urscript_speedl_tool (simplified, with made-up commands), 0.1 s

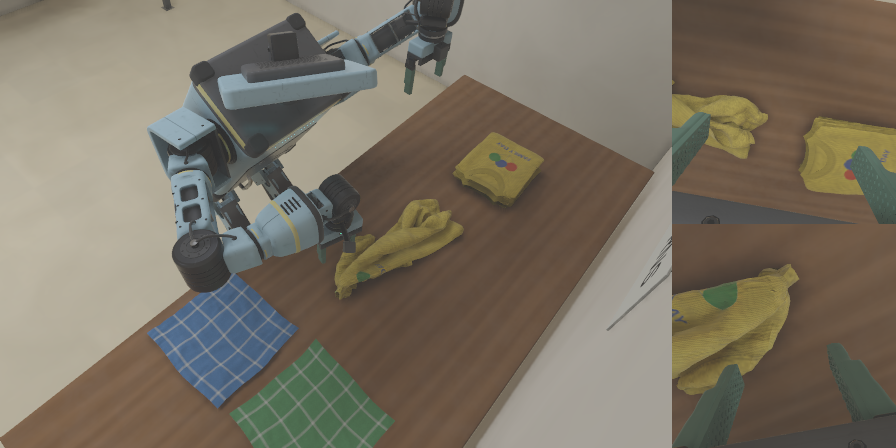R 38 996 679, 1 100 0, -86 0 -51, 66. L 258 772 1071, 3 100 -4, 73 1 68, 110. Base. Camera 1903, 3 79 61, 100 -4 0

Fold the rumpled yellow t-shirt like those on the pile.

right: speedl(in_tool([-0.016, -0.021, 0.042, -0.02, 0.03, 0.77]), a=5)
right: rq_move(112)
left: speedl(in_tool([0.000, 0.000, 0.000, 0.00, 0.00, 0.00]), a=5)
left: rq_move(0)
set_base([0.000, 0.000, 0.00])
